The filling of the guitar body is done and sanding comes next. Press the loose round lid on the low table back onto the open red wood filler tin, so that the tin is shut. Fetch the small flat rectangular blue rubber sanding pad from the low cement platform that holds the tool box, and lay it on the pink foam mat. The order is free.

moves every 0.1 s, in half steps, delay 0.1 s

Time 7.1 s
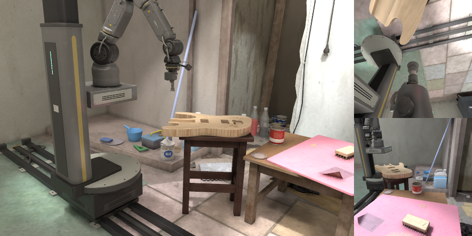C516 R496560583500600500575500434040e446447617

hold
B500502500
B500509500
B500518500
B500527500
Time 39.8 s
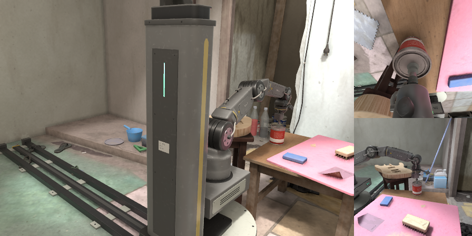C516 R646620637500600500575500434040e586557574

R490448490
R488438484
R484428480
R481424474
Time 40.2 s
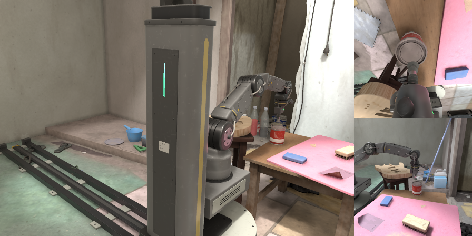C516 R643607634500600500575500434040e583547570

R477426467
R473432459
R475448461
R480466467
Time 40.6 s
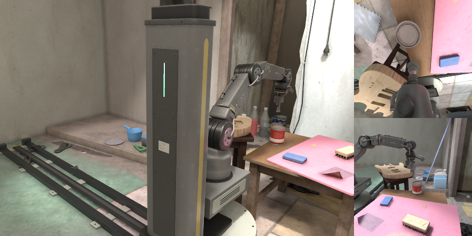C516 R638591626500600500575500434040e576533563

R487482474
R492490483
R496496493
hold
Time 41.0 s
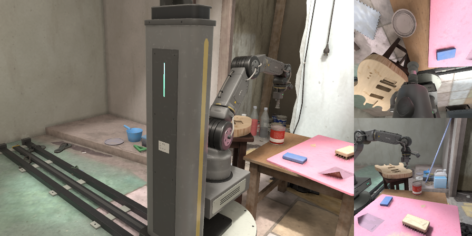C516 R635587621500600500575500434040e574529560

hold
R500500500
hold
hold
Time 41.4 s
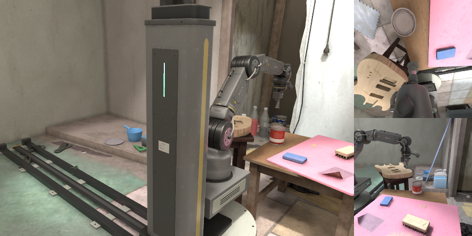C516 R635587621500600500575500434040e574529560

hold
hold
hold
hold
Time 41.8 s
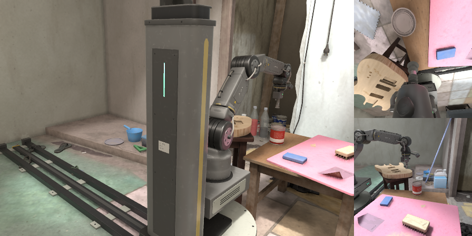C516 R635587621500600500575500434040e574529560

done
